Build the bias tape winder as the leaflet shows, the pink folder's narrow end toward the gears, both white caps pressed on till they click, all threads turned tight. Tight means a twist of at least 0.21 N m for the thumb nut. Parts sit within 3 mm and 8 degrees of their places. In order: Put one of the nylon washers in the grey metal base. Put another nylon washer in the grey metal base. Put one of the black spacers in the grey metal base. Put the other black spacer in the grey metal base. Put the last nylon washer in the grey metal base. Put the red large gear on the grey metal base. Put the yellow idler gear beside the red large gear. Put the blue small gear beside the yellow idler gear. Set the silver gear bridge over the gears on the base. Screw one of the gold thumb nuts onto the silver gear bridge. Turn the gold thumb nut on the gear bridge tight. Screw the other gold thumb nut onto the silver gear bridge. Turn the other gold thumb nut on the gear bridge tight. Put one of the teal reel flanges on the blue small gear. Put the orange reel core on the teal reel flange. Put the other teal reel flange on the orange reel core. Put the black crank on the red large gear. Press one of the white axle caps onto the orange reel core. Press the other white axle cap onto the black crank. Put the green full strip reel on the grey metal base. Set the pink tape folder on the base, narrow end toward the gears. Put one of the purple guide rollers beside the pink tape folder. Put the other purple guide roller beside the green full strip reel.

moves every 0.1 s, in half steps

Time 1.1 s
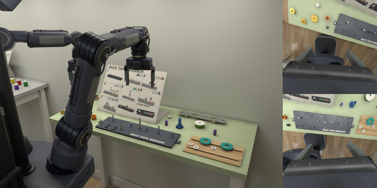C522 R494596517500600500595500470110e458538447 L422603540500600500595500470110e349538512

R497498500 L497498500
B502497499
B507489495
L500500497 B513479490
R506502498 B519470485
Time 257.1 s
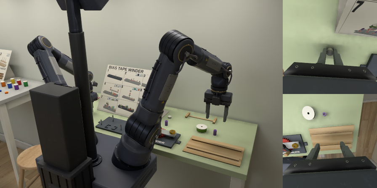C522 R580631496500600500588500452065e526539450 L414663591500600500587500452021e372554549

L529454477
L551458460
L569464448
L577470441e519490494
L578474439e518494504
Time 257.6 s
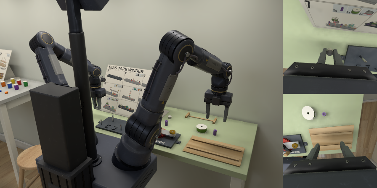C522 R580631496500600500588500452065e526539450 L431653579500600500587501451021e378549543

L578478439e522496511
L582478438e527498519
L582478437e531502524
L582478437e536504528
L582478437e543508533
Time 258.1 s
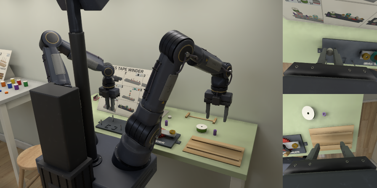C522 R580631496500600500588500452065e526539450 L453647562500600500587500451021e386548549

L582476438e552508535
L581478439e558508534
L582478437e568510531
L578478439e571510525
L580478438e578510521
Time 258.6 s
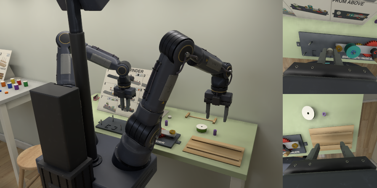C522 R580631496500600500588500452065e526539450 L476641546500600500587500451021e403551557

L581480439e581510515
L571486447e576510509
L557496455e566510504
L538510470e550512504
L522522481
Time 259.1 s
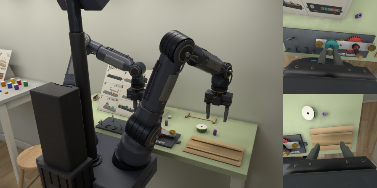C522 R580631496500600500588500452065e526539450 L492641534499600500587501451021e422554559

L509516491
hold
hold
L497508499
L497518499
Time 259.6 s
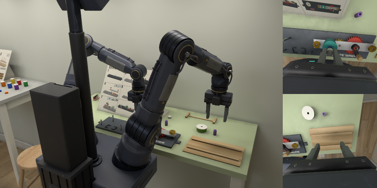C522 R580631496500600500588500452065e526539450 L492644533500600500587500451021e425555560

L497518499
L497512499
L497510499
L497510499
hold
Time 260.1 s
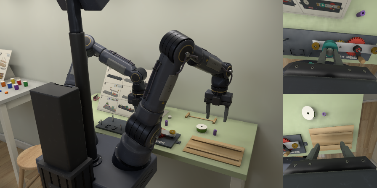C522 R580631496500600500588500452065e526539450 L492647533500600500587500451021e427556561

hold
hold
L499504498
L499510498
L497512499
L497512499
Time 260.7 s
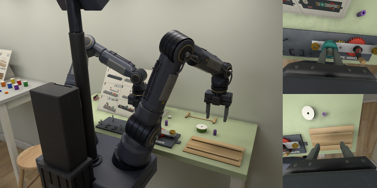C522 R580631496500600500588500452065e526539450 L493648533500600500587500451021e427556561

L497504499
L497494499
L497492499
hold
hold
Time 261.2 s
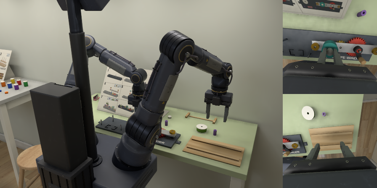C522 R580631496500600500588500452065e526539450 L493648533500600500587500451021e427556561

hold
L497492499500500500510
hold
hold
hold
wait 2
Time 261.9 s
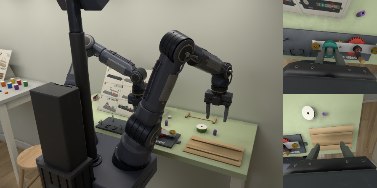C522 R580631496500600500588500452065e526539450 L492647533500600500587500451031e427556561

hold
hold
R488502516502490499473 L497480499
R476508536502478499500 L492460502e477490495
R467514552502468499500 L470456516e451484495
R461516562504460498500 L448460533e427480492
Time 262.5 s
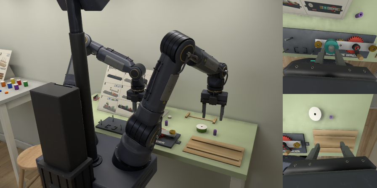C522 R576633503501600501594500466065e527539452 L490641535500600500587500451031e421553559

R455516568504458500500 L429472546e413478487
R456518570504458500500 L419484552e406480479
R457518567504458500500 L415490554e408482471
R457518567504458500500 L414492555e411482458
R458518569504458500500 L412494556e418480447
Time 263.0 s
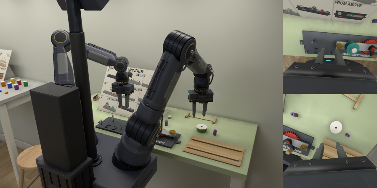C522 R565639522500600504600500505038e530540462 L469636549500600500587500451031e396548552

R458518569504458500500 L412494556e429480438
R458518569505456502500 L412494556e442478432
R458518569505456502500 L412494556
R459518566505458502500 L416494555
R458518569505458502500 L414494555
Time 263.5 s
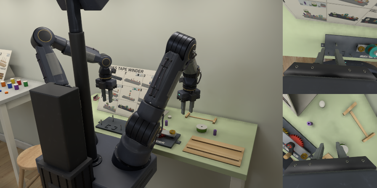C522 R553644542496600507589500545038e533544475 L445635565500600500587499452031e382542533

R459518566504460503500e504518557 L415492554
R457518567504458503500 L413492557
R457518567504458503500 L415494556
R459520566504458503500 L414494555
R460522561504460503500 L412492556
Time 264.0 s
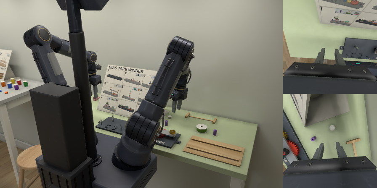C522 R542650561490599507564501576038e535550491 L422633581500600500587499451031e382539523

R466524551504468503500 L415492554
R476530536503478501500 L417494553
R487532521503486501500 L419494552
R493520508501492502500 L434496539
L456496524
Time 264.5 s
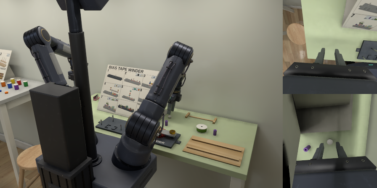C522 R536657570488599506548500588038e537557500 L400632595500600499587499451031e380541526

L477496513
L493498504
hold
hold
hold
hold
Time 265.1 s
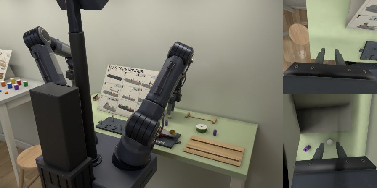C522 R536657570487599507548500588038e537557500 L397632597500600500587500451031e380541527

R501498497 L504498495
hold
hold
hold
R501510497
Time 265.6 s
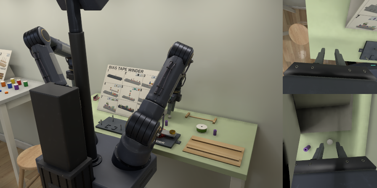C522 R536657570487599507548500588038e537557500 L398632596500600500587500451031e380541527

R501522497
R499530498
R499528498
R497526499
R497522499
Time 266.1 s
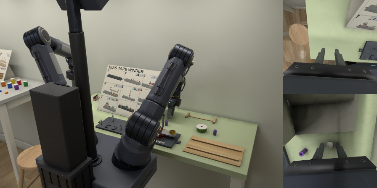C522 R536664570487599506548500588038e538560503 L398632596500600500587500451031e380541527

hold
R501502497
R501500497500500500462
hold
hold
hold
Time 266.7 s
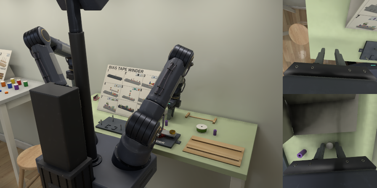C522 R536666570487599506548500588026e538560504 L398632596500600500587500451031e380541527

hold
R499498498
hold
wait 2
R500478496
R499456489
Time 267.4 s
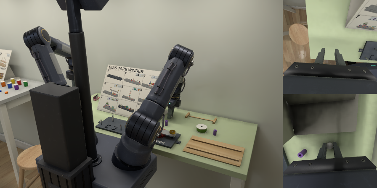C522 R536664570487599506548501588021e538560503 L398632596500600500587500451031e380541527

R494444464502504499500
R489446435500506500500
R480452415500508500500
R473460405500510500500
R466462405498510501500
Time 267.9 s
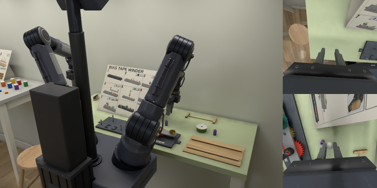C522 R532651552489599508554499584021e534547484 L398632596500600500587500451031e380541527

R460462408498508501500
R457464410498508501500
R455466411498508501500
R458472416498508501500
R462480423500508500500
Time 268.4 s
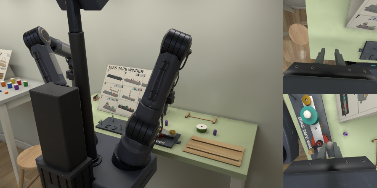C522 R521642528489599509560500580021e526539459 L398632596500600500587500451031e380541527

R473500444500506500500
R483516466498504501500
R493516483
hold
hold
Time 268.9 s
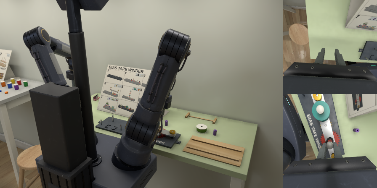C522 R516643520489599509563500578021e524538452 L398632596500600500587500451031e380541527

hold
R499514498
R501528497
R502530499
R502526499
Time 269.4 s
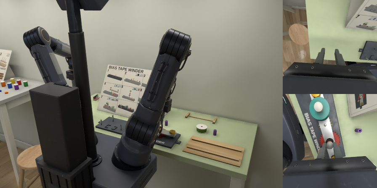C522 R517649520489599508563500578021e526539456 L398632596500600500587500451031e380541527

R501522497
R501516497
R499508498
hold
hold
hold
